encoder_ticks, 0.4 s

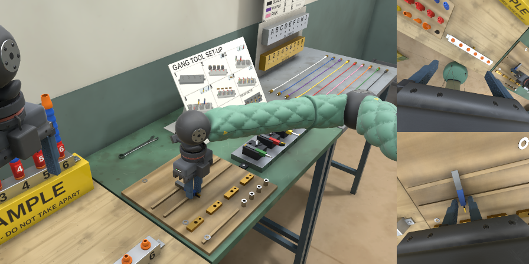R joints 55 69 -58 117 -102 94 62, 657 -413 894, 0 0 -100, -30 -95 0, 24. L joints 108 28 -88 98 -74 98 -108, 744 6 1207, 0 0 -100, 0 -100 0, 110. Torso joints 642. Camera 350 268 1559, 33 -78 -53, -92 -40 0
2675,2829,1385,3381,892,3120,2753,24,3271,2369,1050,3165,1212,3162,814,110,642

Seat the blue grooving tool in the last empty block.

2676,2828,1385,3380,893,3120,2752,7,3271,2369,1050,3165,1212,3162,814,110,642
